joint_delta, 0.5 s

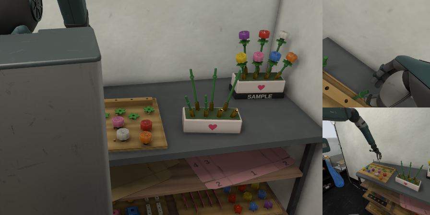R joints 12 74 74 -5 0, 717 -126 128, 0 0 -100, 98 -21 0, 24, tips 16 27 124, 24 66 125, 7 67 125. Torso joints 936. Base. Camera -433 -96 669, 83 -23 -51, -26 -97 2

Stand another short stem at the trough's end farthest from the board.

R501532473495499499t500500500i500500500m499500500 B500500500
